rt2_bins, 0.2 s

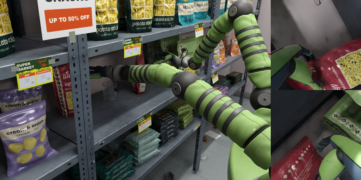R 632 -576 1108, 92 37 -15, 39 -91 14, 118, tips 15 -28 141, 23 110 144, 6 110 144. L 907 -187 1104, 82 57 -4, -57 82 -3, 77, tips 15 7 144, 23 -84 144, 6 -85 143. Camera 293 815 1491, 28 -88 -38, -95 -31 1

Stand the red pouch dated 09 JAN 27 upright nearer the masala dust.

0 136 117 129 146 113 131 0 128 128 128 128 128 128 128 128 128 134 134 129 132 126 128 103 128 124 129 128 131 128 128 128 128
